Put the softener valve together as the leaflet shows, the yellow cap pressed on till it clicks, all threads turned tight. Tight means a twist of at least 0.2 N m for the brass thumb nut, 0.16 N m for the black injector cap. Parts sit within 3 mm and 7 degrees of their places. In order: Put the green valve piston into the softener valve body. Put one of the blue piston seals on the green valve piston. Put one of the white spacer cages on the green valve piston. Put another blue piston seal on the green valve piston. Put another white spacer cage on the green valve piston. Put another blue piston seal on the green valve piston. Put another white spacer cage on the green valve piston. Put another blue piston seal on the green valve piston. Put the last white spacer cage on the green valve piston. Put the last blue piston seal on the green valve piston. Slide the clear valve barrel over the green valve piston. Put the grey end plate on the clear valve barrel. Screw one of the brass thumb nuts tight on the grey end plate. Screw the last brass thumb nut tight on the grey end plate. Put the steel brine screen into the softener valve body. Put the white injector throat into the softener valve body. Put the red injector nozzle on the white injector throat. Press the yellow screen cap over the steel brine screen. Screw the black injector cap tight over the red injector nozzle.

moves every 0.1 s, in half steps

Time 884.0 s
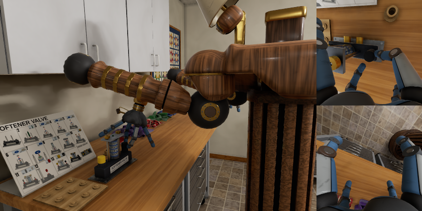C509 R623568641500600500430500429195t500390679i609500679m500609679r391500679e529503600 L458588515468594487460499592041t500531679i646500657m500471678r354500658e433493435

L489500528
L474498524t500501500
L466498512t500503501
L463498496
L465500479m505506499
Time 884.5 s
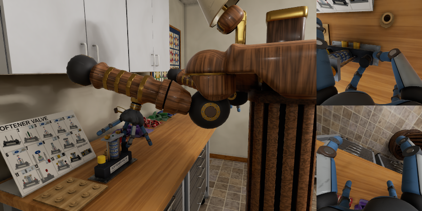C509 R623568641500600500430500429195t500390679i609500679m500609679r391500679e529503600 L453588520469594486460501592045t500528678i646500657m495464680r354500658e434494437

L472504469t500501501m505510498
L491502463m505512497
L512498463m502506498
L529496471m500501500
L537498483m499498501
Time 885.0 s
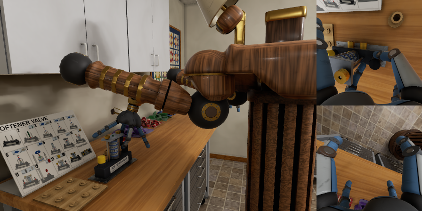C509 R623568641500600500430500429195t500390679i609500679m500609679r391500679e529503600 L451588512468594487460499592038t500531680i646500657m501473678r354500658e432493429

L537500500t500498499
L537502514t500492497
L528502523t500488496
L512500528t500489496
L503498518t500493497
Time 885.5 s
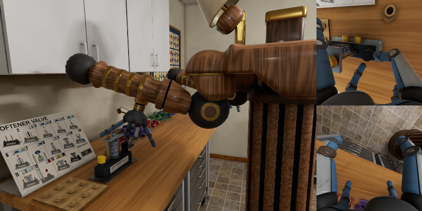C509 R624568641500600500430500429195t500390679i609500679m500609679r391500679e529503600 L458588517468594487460500592036t500527678i646500657m500471679r354500658e434493437

Lt500501500
Lt500503501
hold
L498498501t500502501
L488500510
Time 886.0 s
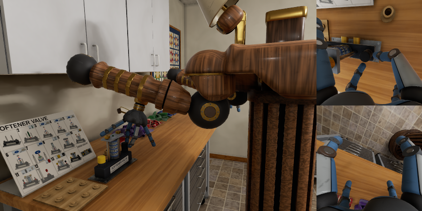C509 R623568641500600500430500429195t500390679i609500679m500609679r391500679e529503600 L458588517469594487460500592037t500528678i646500657m500471679r354500658e434493438

L476500517
L467500509
L463500494
L465502479m505506498
L472504469m506510497
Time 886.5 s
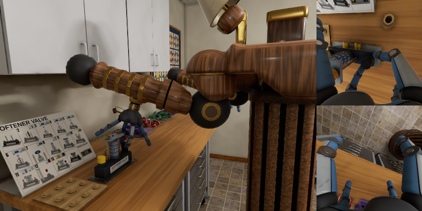C509 R624568641500600500430500429195t500390679i609500679m500609679r391500679e529503600 L451588518469594486460501592047t500529679i646500657m496463681r354500658e433494435

L489502464m506512496
L512498461m503506498
L529496471m501500500
L539498483m499498501
L537500500
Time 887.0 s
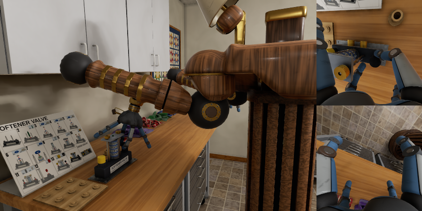C509 R623568641500600500430500429195t500390679i609500679m500609679r391500679e529503600 L453588511468594487460499592045t500536681i646500657m501472678r354500658e433492430

L537500514t500492497
L528502523t500488496m499499500
L510500528t500488496
L488498531t500493497
L474500526t500501500
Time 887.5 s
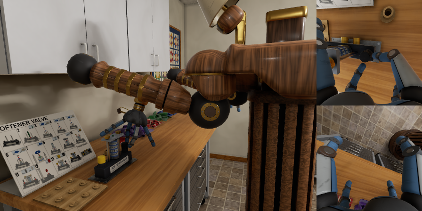C509 R624568641500600500430500429195t500390679i609500679m500609679r391500679e529503600 L457588518468594486460500592035t500525677i646500657m500471679r354500658e434493438

L465500510
L463498494t500504502
L465500479t500502501m505505499
L472504469m506510498
L491504463m506512497
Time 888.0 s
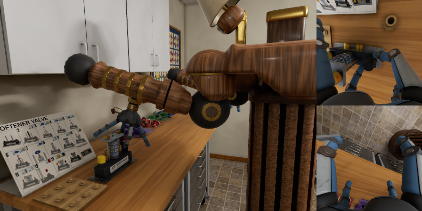C509 R623568641500600500430500429195t500390679i609500679m500609679r391500679e529503600 L449588517469594486460500592042t500529679i646500657m499467680r354500658e433494433

L512500463m503507498
L529496471m501500500
L537496483m499498500
L537498500
L539500514t500492497
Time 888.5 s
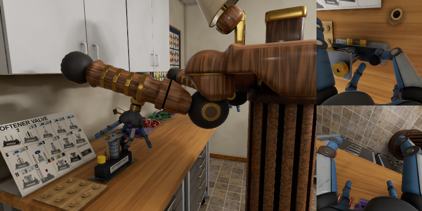C509 R623568641500600500430500429195t500390679i609500679m500609679r391500679e529503600 L454588512468594487460499592047t500538682i646500657m500472678r354500658e433492431

L528500523t500488496
L511500530t500488496
L490500530t500493497
L474500524t500501500
L465500510t500503501
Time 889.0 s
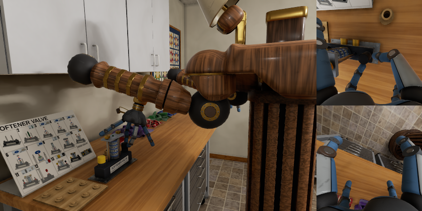C509 R623568641500600500430500429195t500390679i609500679m500609679r391500679e529503600 L456588520469594486460500592036t500526677i646500657m499470679r354500658e434493439

L463498496t500504501m501501500
L465500479t500502501
L472504469m506509498
L489504464m506511497
L512500461m503506498
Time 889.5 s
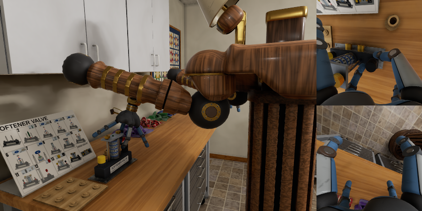C509 R623568641500600500430500429195t500390679i609500679m500609679r391500679e529503600 L449589515469594486460500592039t500529679i646500657m499471679r354500658e433493432

L528496469m501501500
L537496483m500499501e499506504
L538498501m499498501
L540500515t500492497
L528500523t500488496
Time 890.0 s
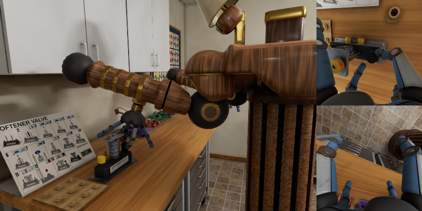C509 R623568641500600500430500429195t500390679i609500679m500609679r391500679e529503600 L457588513468594487460499592046t500536681i646500657m500471679r354500658e433493433

L510500528t500489496
L490500530t500493497
L474500524t500501500
L465500510t500503501
L463498496m501501499
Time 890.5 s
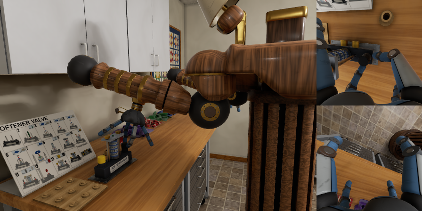C509 R623568641500600500430500429195t500390679i609500679m500609679r391500679e529503600 L454588520469594486460500592041t500528678i646500657m495466680r354500658e434494438

L467500480t500502501
L472502469m506509497
L489502464m506512496
L512500461m503507498
L529498471m501501500
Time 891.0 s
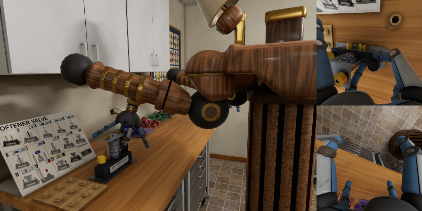C509 R623568641500600500430500429195t500390679i609500679m500609679r391500679e529503600 L449589514469594486460500592037t500529679i646500657m501472678r354500658e432493430

L537496483m499498501
L538498501t500498499
L539500514t500492497
L528500523t500488496
L509500531t500488496
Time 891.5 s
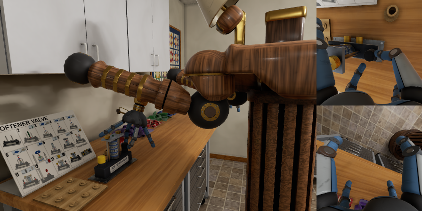C509 R623568641500600500430500429195t500390679i609500679m500609679r391500679e529503600 L458588515468594487460499592040t500531680i646500657m500471678r354500658e434493435

L490500530
L476500524t500501500
L465498510t500503501
L463498494t500503501
L465500479t500502501
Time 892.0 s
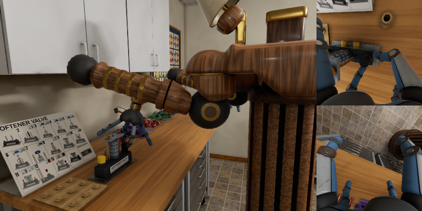C509 R623568641500600500430500429195t500390679i609500679m500609679r391500679e529503600 L454588520469594486460501592043t500528678i646500657m493465680r354500658e434494437

L472504469m506508498
L491502463m506511497
L512500463m504507498
L529498471m501501500
L537496483
